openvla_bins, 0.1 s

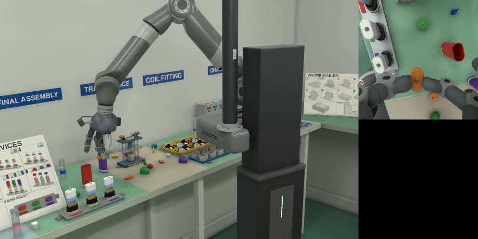R -299 139 1468, -12 96 24, -49 -27 83, 13, tips 0 -21 158, 30 95 176, 0 15 160, -30 96 176. Base. Camera 1434, -3 -97 -24

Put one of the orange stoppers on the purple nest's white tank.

137 133 114 127 115 124 0 128 128 128 128 128 128 128 128 128 128 128 128 128 128 128
